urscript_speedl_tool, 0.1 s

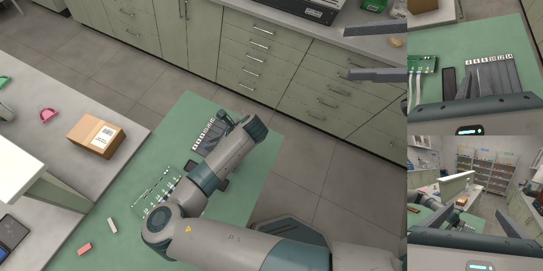R 334 326 388, -93 29 23, 23 -2 97, 128. L 44 761 368, -42 88 24, 50 0 87, 21. Camera 816, 2 88 47, 100 -3 0

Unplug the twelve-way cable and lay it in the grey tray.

speedl(in_tool([0.000, 0.000, 0.000, 0.00, 0.00, 0.00]), a=5) # right
rq_move(0) # right
speedl(in_tool([0.002, -0.223, -0.016, -0.07, -0.03, 0.17]), a=5) # left
rq_move(213) # left
